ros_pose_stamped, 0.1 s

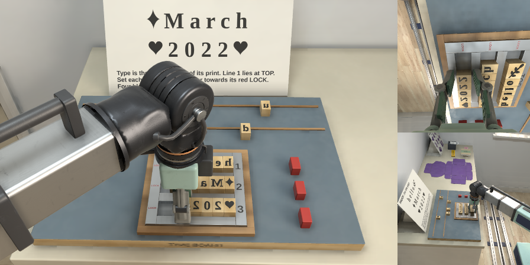R 508 453 56, 0 0 -100, -1 100 0, 37. Camera 551 103 584, -3 70 -72, 100 4 -1
pose: {position: {x: 0.5079, y: 0.4531, z: 0.0557}, orientation: {x: -0.006, y: 1.000, z: -0.001, w: 0.000}}
gripper: {position: 0.0369}

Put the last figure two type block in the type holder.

pose: {position: {x: 0.5080, y: 0.4529, z: 0.0557}, orientation: {x: -0.006, y: 1.000, z: -0.001, w: 0.001}}
gripper: {position: 0.0420}
